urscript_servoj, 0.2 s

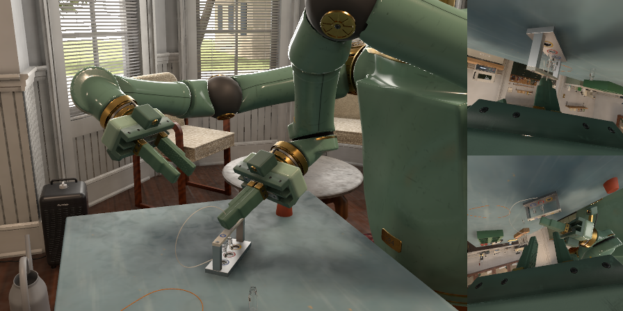R joints 89 14 -60 51 -106 133 46, 540 -33 989, -57 63 -53, -74 -67 1, 30. L joints 130 -13 -127 118 -154 117 -64, 480 37 928, 81 34 -47, -39 92 0, 0. Torso joints 234. Camera 653 650 1219, -27 -92 -29, -96 28 0
servoj([1.5514, 0.2379, -1.0558, 0.8974, -1.8538, 2.3134, 0.7973]) # right
rq_move(185) # right
servoj([2.2762, -0.2211, -2.2149, 2.0578, -2.6881, 2.0362, -1.1206]) # left
rq_move(255) # left
set_torso([0.234])

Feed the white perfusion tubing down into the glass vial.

servoj([2.2757, -0.2204, -2.2143, 2.0587, -2.6880, 2.0359, -1.1205]) # left
